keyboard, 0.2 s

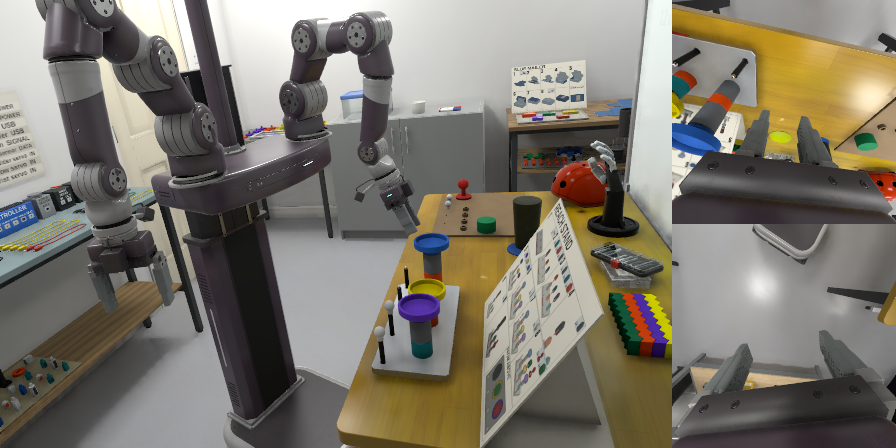R -405 383 712, 0 100 0, 100 0 1, 94. L 138 475 1113, 36 92 -16, 31 4 95, 40. Base. Camera 1364, -5 37 93, 99 13 0

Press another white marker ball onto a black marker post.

L> d18 f5 w43
